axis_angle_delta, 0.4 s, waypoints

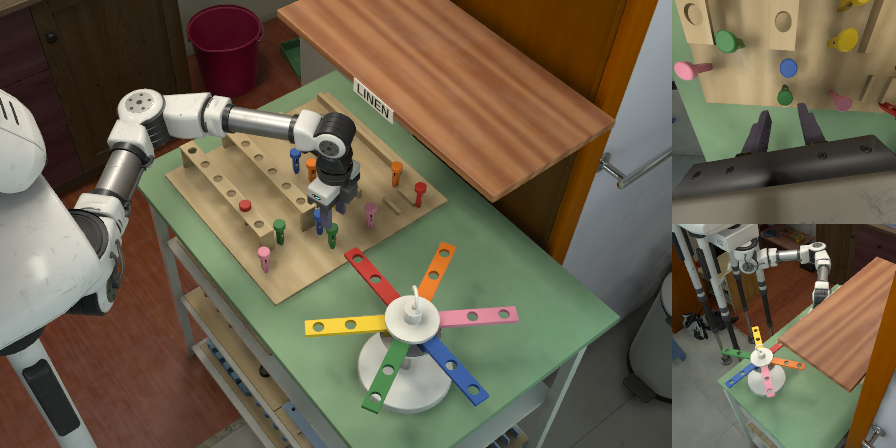R 742 -22 122, 0 0 -100, 96 29 0, 38. Camera 84 -879 1411, 39 50 -77, 80 -61 1

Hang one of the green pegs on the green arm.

position: 0.1 0.7 -4.4; rotation: -0.02 0.05 -1.00 1.8
